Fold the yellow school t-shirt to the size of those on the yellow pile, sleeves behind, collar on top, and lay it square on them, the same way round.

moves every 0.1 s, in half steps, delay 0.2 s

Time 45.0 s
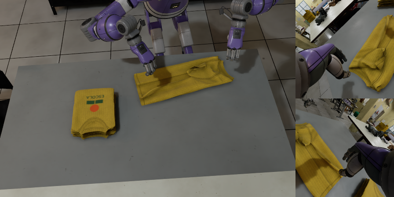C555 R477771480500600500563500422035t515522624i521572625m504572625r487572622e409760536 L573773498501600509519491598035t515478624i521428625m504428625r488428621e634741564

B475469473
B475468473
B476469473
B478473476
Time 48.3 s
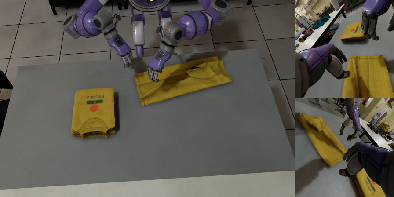C555 R457778495500600500569500428035t515522624i521572625m504572625r487572622e388770547 L490779472501600502567498574035t515478624i521428625m504428625r488428621e562745535

R530526493500492500500 L467520470497510502500
R532532493499492498500 L468528471497510502500
R532540493499492498500 L468538471497508502500
R530554493499492498500 L472552476498508501500
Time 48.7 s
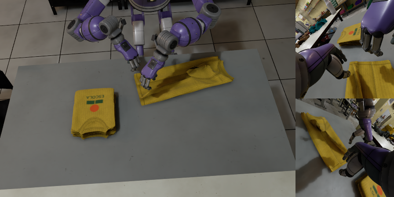C555 R464784494500600500574500432035t515522624i521572625m504572625r487572622e392773545 L482784465500600500573500569035t515478624i521428625m504428625r488428621e552748533

R522562493499492498500e500516510 L477562480498506501500
R515562496e488504511 L486562488
R504552499e484500512 L495552496
R500544500e487500513 L500546500e500516503
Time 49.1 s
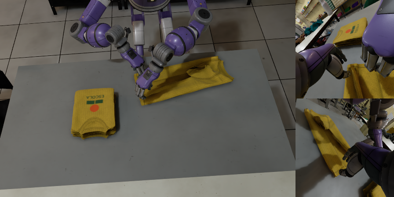C555 R469797492501600500577499437035t515522624i521572625m504572625r487572622e393776547 L477797461499600500576501565035t515478624i521428625m504428625r488428621e544754532

R500538500e490500510 L500538500
R500530500e492500509 L502530499
R500524500e495502506 L500524500500502500500
R500516500e495502504 L500516500
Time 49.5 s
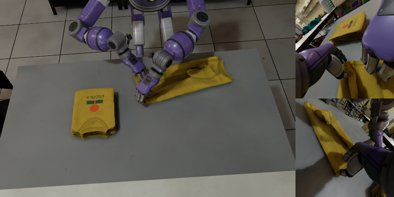C555 R469805492501600500577499436035t515522624i521572625m504572625r487572622e391776549 L477805461499600500576501565035t515478624i521428625m504428625r488428621e544757533

R500510500e497500502 L500510500
Rt500499500 L500506500
R500506500500500500500 L500508500
Lt501500501
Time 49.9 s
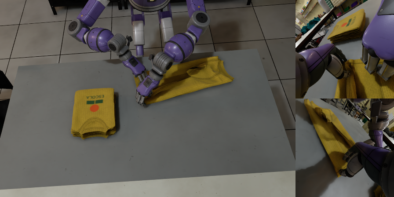C555 R469807492501600499577499436035t515522624i521572625m504572625r487572622e391776549 L477807461499600499576501565035t515478624i521428625m504428625r488428621e543758533

Ri500500501m500500501 Lt501496500i500502500m500501500r500504500
Rt500502501i500498501m500498501r500496500 Lt501488498i500506499m500503499r500505500
R502506499t500504500i500496500m500496500r500494500 L501506502t503474493i499514497m500508498r500505500
Ri500494500m500495500 L504506502t505461484i499522493m500512496r500503500
R503506498t500506500i500493500m500494500r500494500 L504506502t505465483i499521492m500512496r500503500
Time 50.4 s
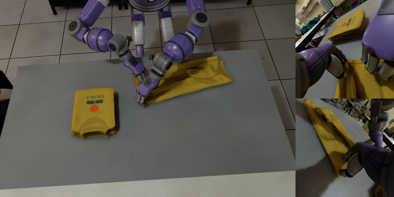C555 R469807492501600499577498436034t515522625i521571626m504571626r487570622e391776549 L477807461499600499576501565028t515473623i521431625m504430624r488432621e543758533

R503506498i500494500m500495500r500494500 L504502502t503476487i500517494m500510497r500505500
R502506499t500505500i500493500m500495500r500494500 L504500502t503477488r500505500
R502506499t500506500i500493500m500495500r500494500 L504502502t503476487i500519493m501508498r500505500
R503506498t500506500i500493500m500495500r500494500 L504502502t503475486i498521492m501509498r500504500
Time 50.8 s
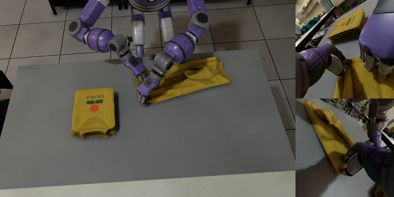C555 R470807492501600499577498436023t515527625i521565626m504565625r487563622e391776548 L477807461499600499576501565002t517456619i521439623m504440622r488436622e545758533

R503506498t500506500i500492499m500495500r500494500 L502502503t503474485i498522491m501510497r500504500
Rt500506500i500492499m500495500r500494500 L504502505i499523491m500510497
R502506499t500507499i500492499m500495500r500494499 Lt504473484i501524490m500510496r500503500
R503506498t500507500i500493500m500494500r500494499 L504502502t503472484i498524490
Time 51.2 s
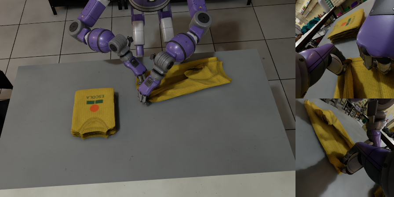C555 R471807491501600499577498436011t515532625i521557626m504560625r487556622e392777548 L478807462499600499576502565001t517456620i520438624m504442623r488441622e546759533

R503506498t501507499i500494499m500494500r500494500 L504502502t502471483m501512495r500502500
R504506499t501507500i500494499m500494500 L507502502t503471483i498524490m501511496r500502500
Rt500503499i500494498m500494499 Lt505471483i503525490
Rm500493499
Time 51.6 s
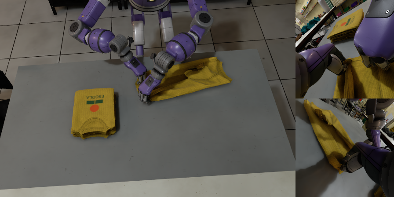C555 R471807490501600499577498436002t515535626i521552626m504554626r487549622e393777547 L479807463499600499576502565000t516455620i516439624m504443623r488444622e547759534

Rt502523492i498489496m501494497 Lt505470482i504526489m501511495r500501500
R500508500t505540482i497482491m501490494 L500504500t504469482r500502500
Rt508551472i496475486m502487492 Li501527488
Lm500512495
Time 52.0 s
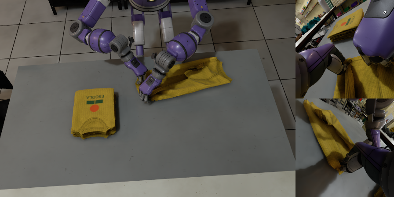C555 R471807490501600499577499436000t514535626i521550625m503550626r487547622e393777547 L479807463499600499576502565000t517456621i518439625m505443624r488446622e548759534

Rt508548472 L500504500t504469481
Rt508547472i496473485 Lt503468481r500501500
Rm503486492 Li498528488m501513494
Rt508547472
Lt503468480i498528487r500501500
Lt503467480i498529487m500513494
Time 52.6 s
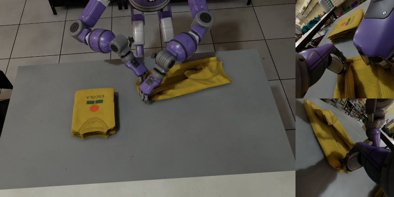C555 R472807490501600499577498436000t513539625i522550625m502550626r487547622e393777547 L479807463499600499576502565000t518456622i521440626m505444625r488448622e548759534

hold
R500504500 L500502500r500501500
R500500500 L502498499t503466479m501514493
R503492500501502502500 L504490499t503465479i497529486r500501500
R505482504501504502500 L504480499
R508472507500504500500i496473485 L507472500502502499500
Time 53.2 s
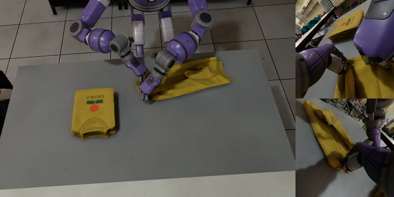C555 R472806491501600499577499436000t513540625i522549625m502551626r487547622e393776547 L480806463499600499576501565000t518456622i522440626m504444625r488449622e548758534

R510464507500504500500 L510464500t503465478m501514493r500501500
R513458507501506502500 L514458502
R519454508t509545473 L518456504499502498500
R523452507500504500500t509545473m504484491 L522454506
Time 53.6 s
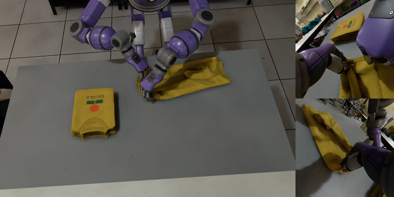C555 R474799492500600500574500433000t512541625i522548625m501551626r487547622e395774544 L482799463499600500577500564000t518456622i522440627m505444626r488450622e550755533

R526454508 L525452506500504500500
R527456509500502500500 L529454508
R532456509500502500500 L530456510502504499500
R534456509 L533456510502504499500
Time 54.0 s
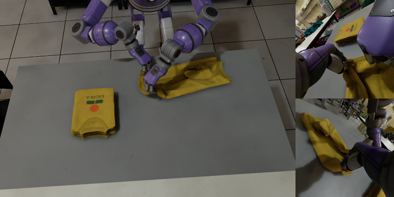C555 R480787494500600500573500431000t513541625i522548625m503552627r487547622e399771539 L489787465500600500578500562000t519456622i522440627m505444626r488450622e556751534

R536458511500502500500 L536460511501504502500e530476507
R537462512 L537462509500506500500
R538462511 L540462510
R538466511502502499500 L538464511500504500500
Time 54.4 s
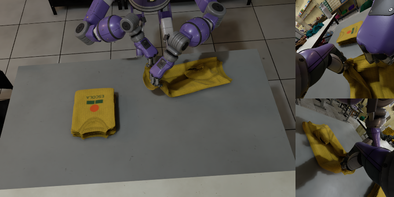C555 R487779496500600499572500431000t513541625i522548625m503552627r487547622e407766533 L495779467500600500580500560000t519456622i522440627m505444626r488450622e562746535

R540468512 L540468512501506502500
R541470511500502500500 L541470511
R544470512 L544472512502504499500
R544472512500504500500 L544472512500506500500
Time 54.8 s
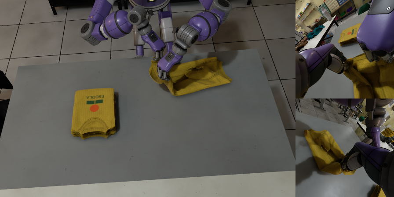C555 R496772499500600500571500430000t513541625i522548625m503552627r487547622e415762528 L504772469500600500582500557000t519456622i522440627m505444626r488450622e568743538

R544474512 L543474513500506500500
R541480511500502500500 L541478511
R536484511500502500500 L536482511500504500500
R530486510e532494493 L530488510
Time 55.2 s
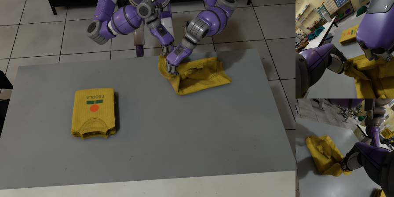C555 R506766501500600500570500428000t513541625i522548625m503552627r487547622e425758524 L514766472500600500584500554000t519456622i522440627m505444626r488450622e574742541

R524490509 L523492507502502499500
R516492505 L516494505502502499500
R508496501500502500500 L511496502
R506498501
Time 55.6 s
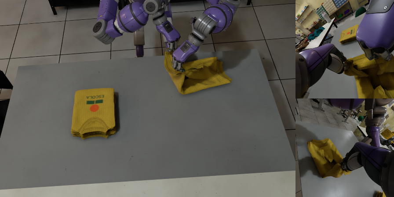C555 R511764503500600500569500428000t513541625i522548625m503552627r487547622e430756523 L519764473500600500585500552000t519456622i522440627m505444626r488450622e577741542

hold
R500500500
hold
hold
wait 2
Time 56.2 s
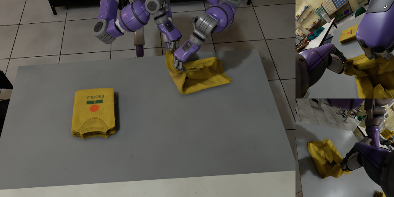C555 R512764503500600500569500427000t513541625i522548625m503552627r487547622e431756523 L520764473500600500585500552000t519456622i522440627m505444626r488450622e577741543

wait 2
R503500500 L504500502
R507500502 L508500501
R515500506 L517500502500502500500
R523500510 L524500505e514494509
R530502513e518488497 L531502504500502500500
R535502516e516474495 L538502506500504500500
